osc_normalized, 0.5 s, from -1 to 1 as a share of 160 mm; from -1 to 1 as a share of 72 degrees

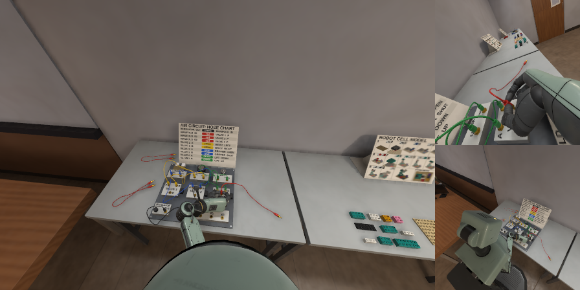R 554 2 81, 83 -17 -53, -25 -96 -9, 0, tips 19 43 128, 26 68 132, 8 54 75, -13 52 67. Base. Head 3 44. Camera 112 4 889, 72 4 -70, 5 -100 0

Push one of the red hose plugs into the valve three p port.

[0.002, 0.002, -0.008, -0.003, 0.002, -0.002, 1.00, -0.006, -0.044, 0.025, -0.006, 0.044, 0.025, 0.000, 0.000, 0.002, 0.000, 0.007, 0.000, 0.000, 0.000, 0.000, 0.000, 0.000]
